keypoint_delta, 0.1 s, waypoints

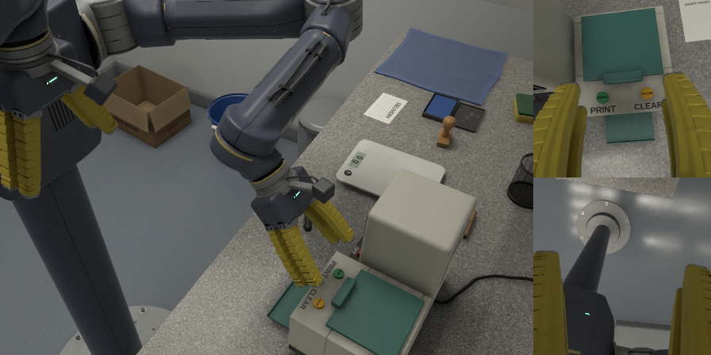R -264 438 489, 0 100 0, -47 0 -88, 110. L 94 650 482, 53 77 -36, -56 0 -83, 80. Camera 836, 0 70 72, 100 0 0

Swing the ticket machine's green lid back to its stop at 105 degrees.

R500500500 L507513492500502506495503498
